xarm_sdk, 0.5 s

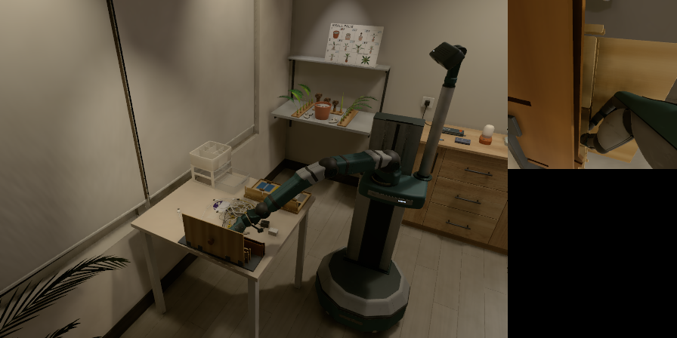R 670 -606 74, 9 -81 -58, 99 3 11, 2, tips 15 34 124, 16 60 126, 6 43 74. Base. Camera 1677 83 1151, -77 -39 -51, -45 89 0
arm.set_servo_cartesian([669.9, -605.7, 74.0, 169.3, 53.8, 83.0])
arm.set_gripper_position(20)
arm.move_thumb(15.3, 34.2, 124.5)
arm.move_index(15.7, 59.6, 125.7)
arm.move_middle(6.1, 43.4, 74.1)
base.move(0.0, 0.0, 0.0)

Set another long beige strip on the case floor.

arm.set_servo_cartesian([670.6, -605.4, 63.2, 169.2, 53.9, 82.9])
arm.set_gripper_position(18)
arm.move_thumb(15.3, 34.4, 124.5)
arm.move_index(15.5, 60.3, 125.7)
arm.move_middle(6.1, 43.3, 74.1)
base.move(0.1, 0.0, 0.0)
